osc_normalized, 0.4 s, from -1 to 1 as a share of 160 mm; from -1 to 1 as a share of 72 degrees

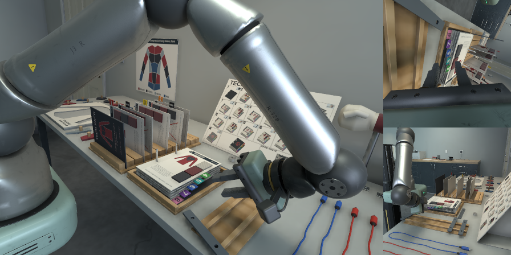R 373 -285 77, 0 84 -55, -33 52 79, 32. Camera 12 -493 349, 71 62 -33, 68 -73 8

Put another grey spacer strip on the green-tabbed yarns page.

[-0.252, -0.099, -0.083, -0.296, -0.162, 0.297, 0.41]
